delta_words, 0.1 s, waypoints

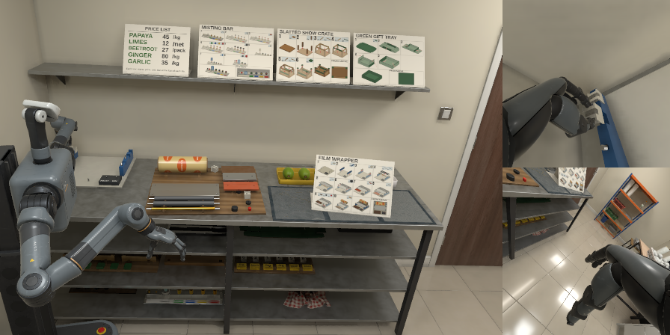R -263 945 1191, 0 100 -1, 98 0 22, 96, tips 17 -13 122, 29 106 123, 6 107 125, -18 107 121. L -1067 1007 2265, -3 100 1, 25 1 -97, 8, tips 16 -31 123, 25 -65 124, 6 -45 64, -14 -43 57. Base. Camera 1131, 2 43 90, 100 -6 0

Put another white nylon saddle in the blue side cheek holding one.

R right 0 ccw 1t500500500r500500500 L right 2 down 8 ccw 2 tipright 1 close 8t507469487i497531486m500500500r500500500 B500500500
